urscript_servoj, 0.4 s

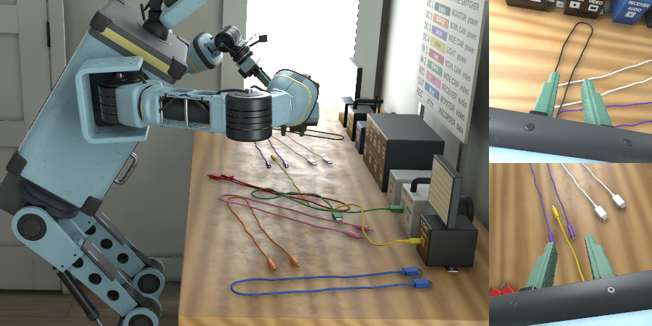R joints 126 39 -94 108 -67 46 -28, 498 -19 129, 3 71 -71, 100 -4 0, 38. L joints 29 65 24 130 -113 79 21, 480 415 147, 70 -13 -70, -16 -99 2, 30. Torso joints 351. Base. Camera 249 -1867 679, 6 94 -33, 100 -5 4
servoj([2.1991, 0.6864, -1.6431, 1.8763, -1.1717, 0.8066, -0.4827]) # right
rq_move(168) # right
servoj([0.4997, 1.1420, 0.4204, 2.2770, -1.9690, 1.3709, 0.3621]) # left
rq_move(186) # left
set_torso([0.351])
set_base([0.000, 0.000, 0.0000])

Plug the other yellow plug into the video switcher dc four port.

servoj([2.1089, 0.5088, -1.6211, 1.7727, -1.1395, 0.8354, -0.6376]) # right
servoj([0.5001, 1.1418, 0.4213, 2.2773, -1.9680, 1.3707, 0.3616]) # left
set_base([0.000, 0.000, 0.0002])
